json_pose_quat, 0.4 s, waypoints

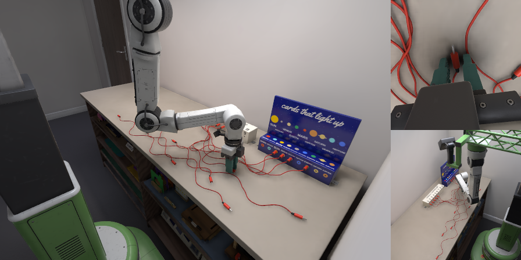R 517 -228 15, 1 -5 -100, -99 -17 0, 25. Base. Camera -31 -629 576, 57 66 -50, 76 -65 0
{"arm": {"position": [0.517, -0.228, 0.015], "rotation": [0.017, 0.763, -0.646, 0.020], "gripper": 0.025}, "base": [0.000, 0.000, 0.000]}

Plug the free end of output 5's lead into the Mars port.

{"arm": {"gripper": 0.000}}
